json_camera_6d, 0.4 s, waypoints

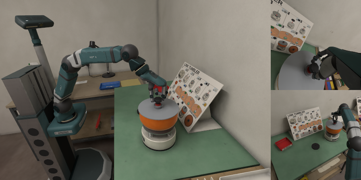R 102 39 668, 8 89 44, 91 11 -40, 13, tips 1 28 125, 28 67 126, 7 45 69. Camera 575, -8 -89 -44
{"arm": {"position": [0.102, 0.039, 0.668], "rotation": [0.412, -0.432, 0.802, 0.907, 0.115, -0.404], "gripper": 0.013, "thumb": [0.001, 0.028, 0.125], "index": [0.028, 0.067, 0.126], "middle": [0.007, 0.045, 0.069]}}

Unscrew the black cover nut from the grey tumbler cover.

{"arm": {"position": [0.102, 0.040, 0.668], "rotation": [0.414, -0.429, 0.803, 0.906, 0.113, -0.407], "gripper": 0.024, "thumb": [0.012, 0.020, 0.125], "index": [0.018, 0.076, 0.126], "middle": [0.007, 0.045, 0.069]}}
